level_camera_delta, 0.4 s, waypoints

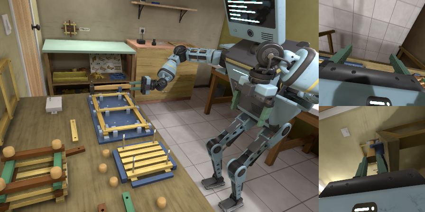R -128 460 1143, -92 -1 -40, 0 100 0, 25. L 336 296 587, 0 100 0, 41 0 -91, 110. Base. Camera 505, 5 45 89, 99 -11 0

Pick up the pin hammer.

R516498506501500500475 L500499499500500500500 B499500500
